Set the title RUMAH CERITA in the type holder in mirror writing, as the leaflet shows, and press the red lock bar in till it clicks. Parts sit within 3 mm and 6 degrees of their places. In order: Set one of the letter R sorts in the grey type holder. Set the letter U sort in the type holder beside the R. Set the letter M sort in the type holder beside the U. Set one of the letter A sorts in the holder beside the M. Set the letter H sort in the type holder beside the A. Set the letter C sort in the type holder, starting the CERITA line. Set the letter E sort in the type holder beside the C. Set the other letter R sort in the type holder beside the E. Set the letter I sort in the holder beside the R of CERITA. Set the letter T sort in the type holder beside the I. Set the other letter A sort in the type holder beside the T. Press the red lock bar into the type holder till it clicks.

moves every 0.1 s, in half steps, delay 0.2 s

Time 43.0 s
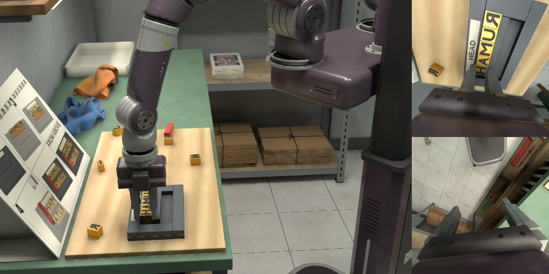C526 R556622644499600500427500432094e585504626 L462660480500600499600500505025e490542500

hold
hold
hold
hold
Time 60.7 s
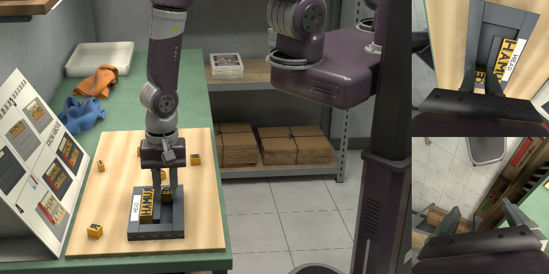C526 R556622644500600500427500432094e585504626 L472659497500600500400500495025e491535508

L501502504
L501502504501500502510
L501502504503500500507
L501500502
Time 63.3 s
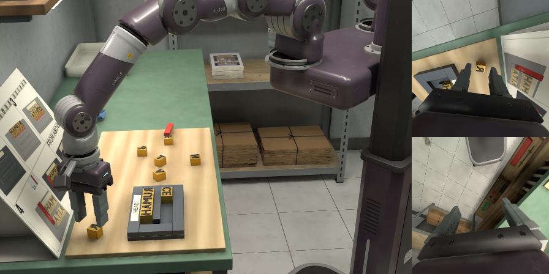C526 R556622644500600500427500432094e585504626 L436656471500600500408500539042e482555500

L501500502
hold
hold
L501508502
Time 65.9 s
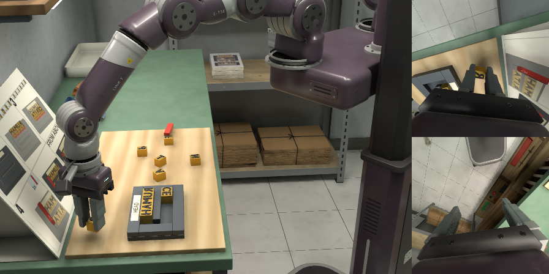C526 R556622644500600500427500432094e585504626 L436657472500600500408500539025e482557500

L589472550502470499500
L604486559502466499500
L606496562502464499500
L597506557502466499500
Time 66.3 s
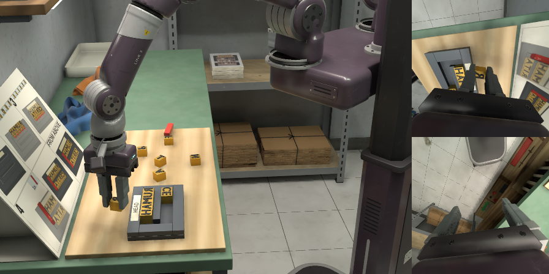C526 R556622644500600500427500432094e585504626 L450651480499600499402499522025e487541503

L584510549502472499500
L561510534502480499500
L538506523500486497500
L519502510
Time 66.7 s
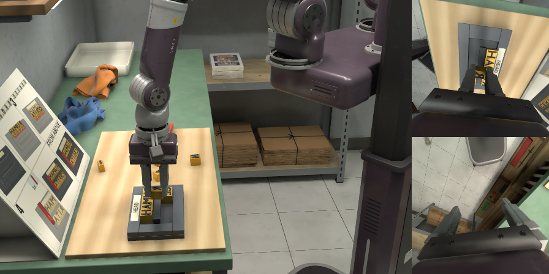C526 R556622644500600500427500432094e585504626 L469652491499600499400499500025e493532506

hold
hold
hold
L501500502
L503504503
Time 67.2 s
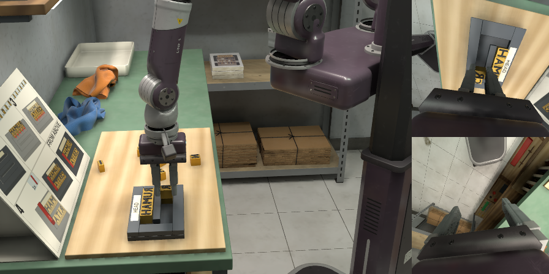C526 R556622644500600500427500432094e585504626 L472653492500600499400500495025e494531507

L503508503
L501510502
L500510500
L502508499
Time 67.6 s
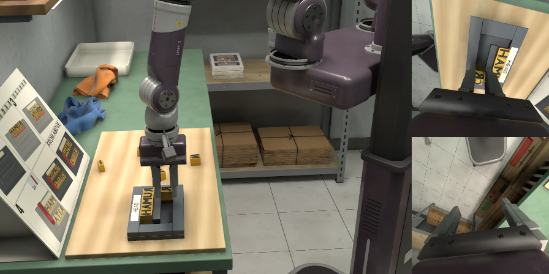C526 R556622644500600500427500432094e585504626 L473655493500600500400500495025e494532507

L503508500
L503508500
L501508502
L501508504
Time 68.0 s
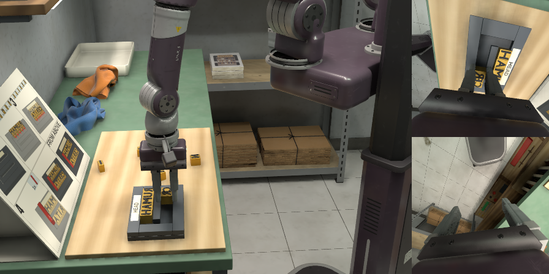C526 R556622644500600500427500432094e585504626 L473657492500600500400500495025e493534506

L502506509
L502504506
L503502503
L501502502
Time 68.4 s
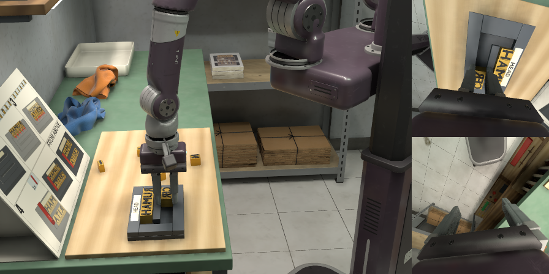C526 R556622644500600500427500432094e585504626 L472659493500600499400500495025e492536506

L501502502501500502510
L501500502501500502507
L503500503500500500500
hold
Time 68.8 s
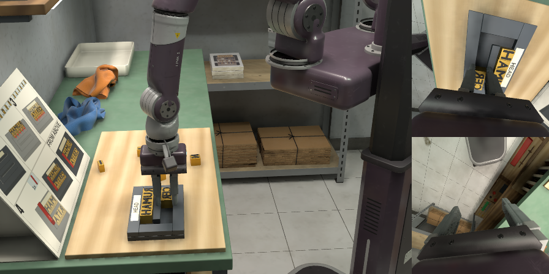C526 R556622644500600500427500432094e585504626 L472660493500600500400500495034e492537506

L503498500
hold
hold
hold
L501482502
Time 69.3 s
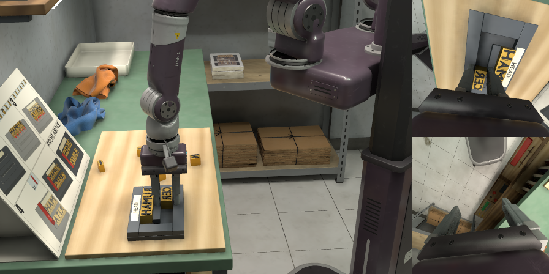C526 R556622644500600500427500432094e585504626 L473660494500600500400500495032e492537506

L500466503500502500500
L491462511500508500500
L477468525500518500509
L453474549500536500500
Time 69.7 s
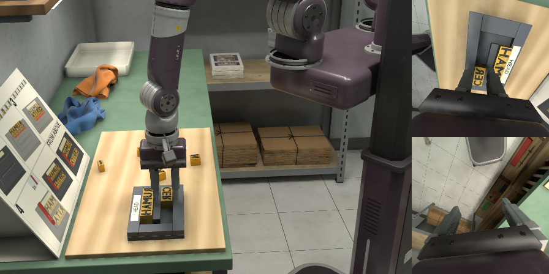C526 R556622644500600500427500432094e585504626 L472656494500600500400500496032e493534507

L434482570500552500500
L422492584500560500500
L419496586503562500500
L417498588503564500500
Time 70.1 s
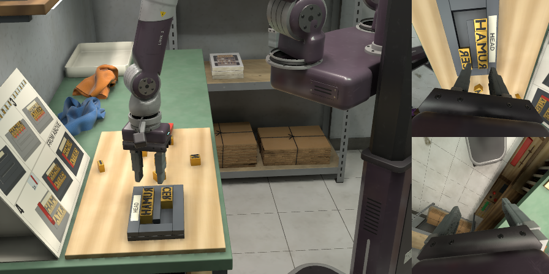C526 R556622644500600501427500432094e585504626 L461651506500600499403500526041e489531516

L417500588501564502500
L417502588501564502500
L419506586503562500500
L425512578503556500500
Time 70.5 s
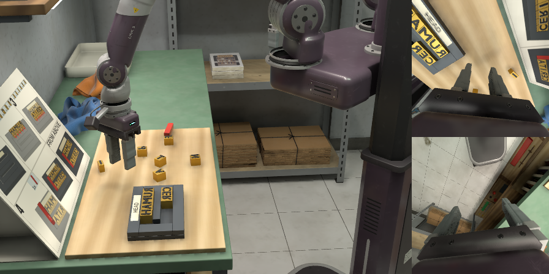C526 R556622644500600501427500432094e585504626 L443651524501600499426501567041e481535529

L437518568503550503500
L457516548503536503500
L474510528503522503500
L489504512501510502500
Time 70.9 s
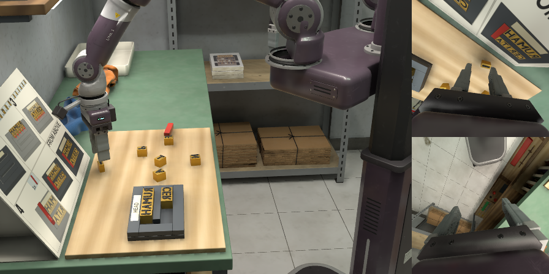C526 R556622644500600500427500432094e585504626 L428655540501600499457501590041e474544540

hold
hold
hold
hold
L502510496
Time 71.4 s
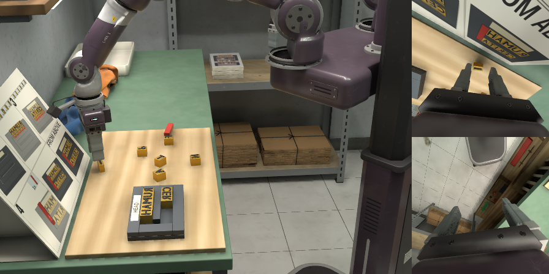C526 R556622644500600500427500432094e585504626 L425656543500600500464500593041e473548543

L502522490500498500500
L502526490
L502524496500498503491
L503516500
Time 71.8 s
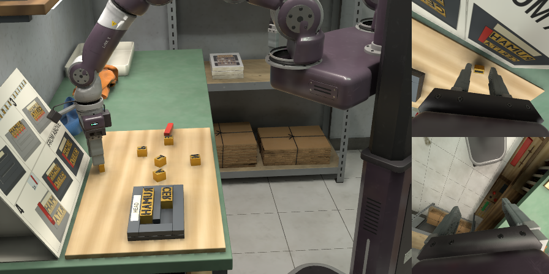C526 R556622644500600500427500432094e585504626 L425659541501600500463500593041e472550542

L503508503
L501502502500500500500
L503498500
hold
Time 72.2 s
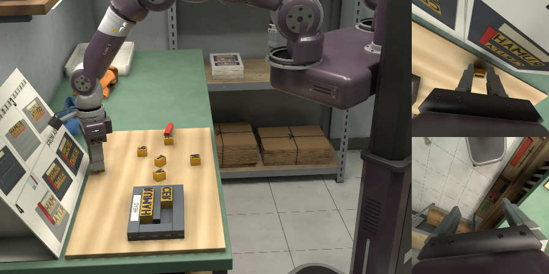C526 R556622644500600500427500432094e585504626 L425663541500600500462500593032e472553542

L503498500500500500479
L503498500
hold
hold
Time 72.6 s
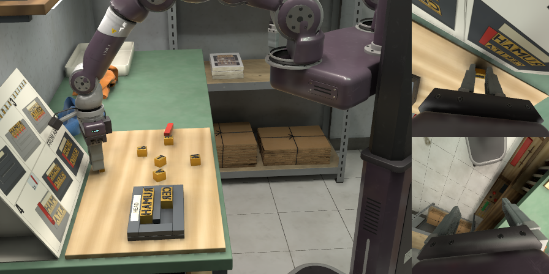C526 R556622644500600500427500432094e585504626 L425663541500600500462500593025e471553542

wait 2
L503476500
L505456496
L512448487500492500500
L527452474500482500500
L552462447500464500500
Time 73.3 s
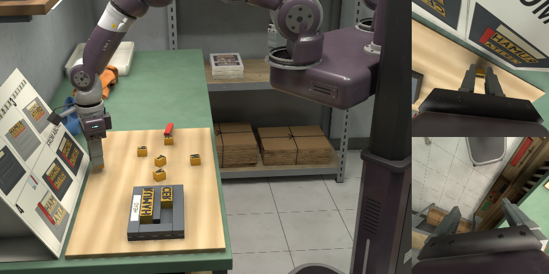C526 R556622644500600500427500432094e585504626 L425658541500600500462500593024e472549542

L572474422500450500500
L583486410500442497500
L588494406500438497500
L589498404499436498500
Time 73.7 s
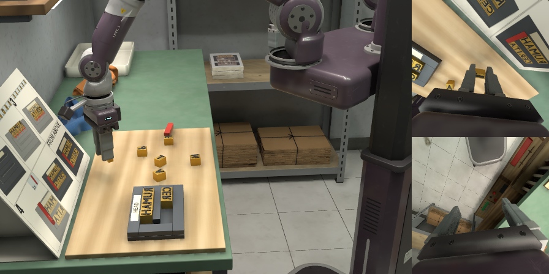C526 R556622644500600500427500432094e585504626 L435651531499600500441499581024e478538535

L588498406499436498500
L588500406499436498500
L586502407499438498500
L580506415499444498500
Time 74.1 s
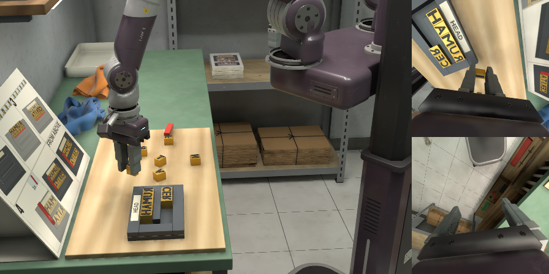C526 R556622644500600500427500432094e585504626 L453650510499600501411499545024e485532521

Re502500499 L569510427499452498500e527500442
L551508448497466497500
L531506468499478498500
L514502485
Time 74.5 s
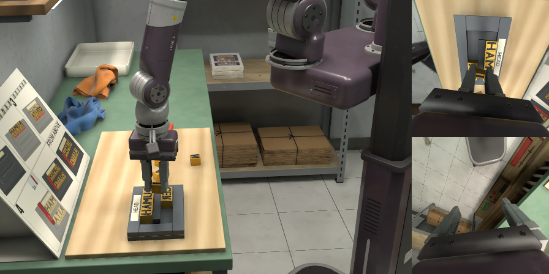C526 R556622644500600500427500432094e585504626 L469652492499600501400499505024e493531507

hold
hold
hold
hold
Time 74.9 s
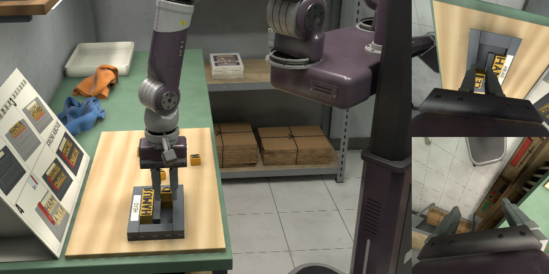C526 R556622644500600500427500432094e585504626 L473653487500600500400500496024e495531503

hold
L502500499
hold
L501498502
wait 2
